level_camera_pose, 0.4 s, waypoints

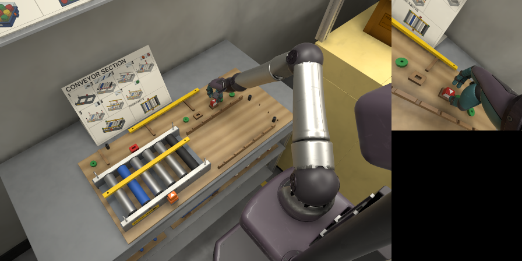R 80 1053 891, -4 100 5, -62 -6 78, 28, tips 15 25 124, 24 68 125, 7 68 126, -10 40 66, -21 39 60. Base. Camera 1130, -1 83 56, 100 1 0
R520763473496600505438494578028t500500500i500500500m500500500r500500500l500500500 B500500500

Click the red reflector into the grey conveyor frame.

R519764473496600505438494578028
